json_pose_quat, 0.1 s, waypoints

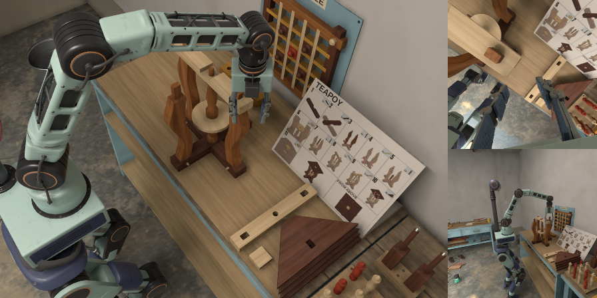R 519 -158 369, 3 2 -100, 78 -62 1, 60. Base. Camera -1 -705 1247, 37 46 -81, 79 -61 1
{"arm": {"position": [0.519, -0.158, 0.369], "rotation": [0.002, -0.901, -0.433, -0.019], "gripper": 0.060}, "base": [0.000, 0.000, 0.000]}

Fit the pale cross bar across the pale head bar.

{"arm": {"position": [0.531, -0.210, 0.296], "rotation": [0.013, -0.946, -0.324, 0.002]}}
